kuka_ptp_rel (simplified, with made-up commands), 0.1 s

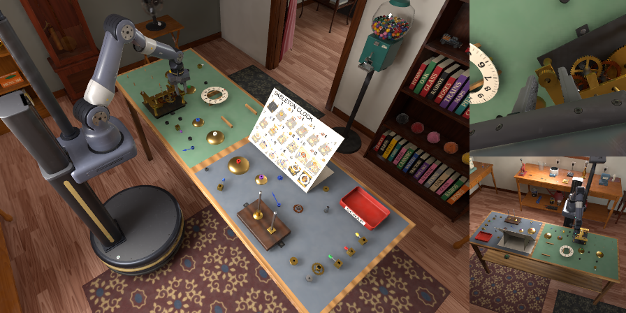R joints -15 48 79 1 53 114, 544 151 106, 0 -1 -100, -99 16 0, 34. Torso joints 577. Base. Camera 1 -1084 1099, 38 52 -77, 80 -60 -1

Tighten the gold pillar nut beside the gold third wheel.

PTP_REL {A1 0.04, A2 -0.11, A3 0.12, A4 0.03, A5 -0.10, A6 -11.27}
GRIP(40.2)
